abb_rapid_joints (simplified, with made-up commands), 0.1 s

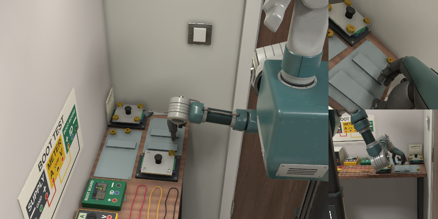R joints -18 22 12 114 -13 -94 81, 324 -423 55, 0 -1 -100, 7 -100 1, 32, tips 15 22 124, 24 70 125, 6 70 125, -10 40 66, -22 39 60. Torso joints 856. Base. Camera 291 770 1108, 4 -78 -62, -100 -5 0
MoveAbsJ [-17.8,22.5,12.0,113.7,-12.6,-93.9,80.5], v10, fine, tool0;
g_MoveTo 32.4;
Set_thumb [14.9,22.4,124.4];
Set_index [23.8,69.6,125.3];
Set_middle [5.9,69.9,125.4];
Set_ring [-9.9,40.0,66.2];
Set_little [-21.5,38.8,59.6];
Set_torso [855.6];
Set_base [0.0,0.0,0.0];

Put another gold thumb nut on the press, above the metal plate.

MoveAbsJ [-16.1,24.7,17.4,106.8,-9.8,-91.5,80.8], v300, fine, tool0;
g_MoveTo 31.0;
Set_thumb [14.8,23.3,124.3];
Set_middle [5.9,70.2,125.6];
Set_ring [-9.9,40.1,66.3];
Set_little [-21.3,38.7,59.6];
Set_base [0.0,-0.1,0.0];
